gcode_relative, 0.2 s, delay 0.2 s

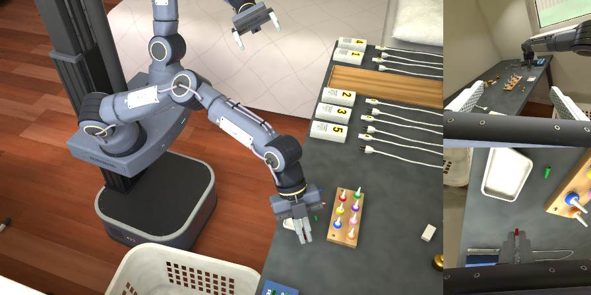R 751 -314 52, 42 -30 -86, 80 57 19, 6. L 442 158 273, 61 -79 -11, -76 -53 -38, 110. Camera 814 -808 864, -34 61 -72, 90 43 -6

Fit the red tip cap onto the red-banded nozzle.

T1 G91 G1 X-2.0 Y8.3 Z4.5 A5.4 B-3.8 C-4.8 S6.4
